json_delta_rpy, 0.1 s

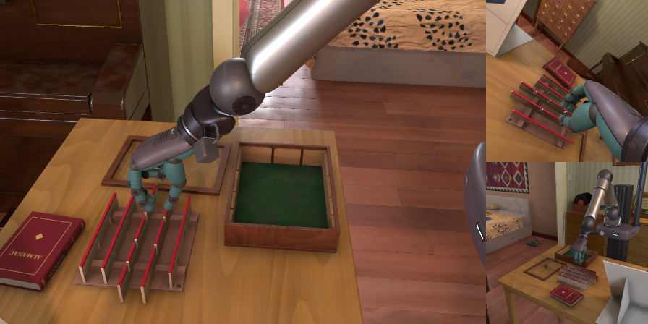R 633 98 102, 5 0 -100, 99 13 5, 13, tips 15 32 124, 24 60 125, 6 60 125, -10 40 66, -21 39 60. Camera 392 621 589, 16 -79 -59, -98 -21 1

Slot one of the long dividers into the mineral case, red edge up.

{"arm": {"index": {"index_x": 0.0, "index_y": -1.0, "index_z": 0.5}, "ring": {"ring_x": 0.0, "ring_y": 1.0, "ring_z": 0.8}}}
